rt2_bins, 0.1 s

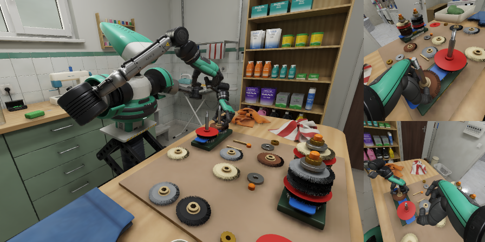R 485 -68 293, -20 36 -91, 87 49 0, 23, tips 16 20 106, 17 73 108, 6 43 74, -10 40 66, -22 39 60. L 485 115 71, -23 -36 -91, -83 55 -1, 24, tips 16 -20 107, 16 -74 108, 6 -43 73, -10 -40 62, -22 -39 56. Base. Camera 734 -709 413, -46 82 -35, 88 48 -3

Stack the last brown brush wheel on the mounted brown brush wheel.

0 138 129 118 128 128 120 192 128 128 128 128 128 128 128 128 128 128 128 128 128 128 128 128 128 140 128 128 128 192 128 128 128 128 128 128 128 128 129 128 128 128 128 128 129 128 128 128
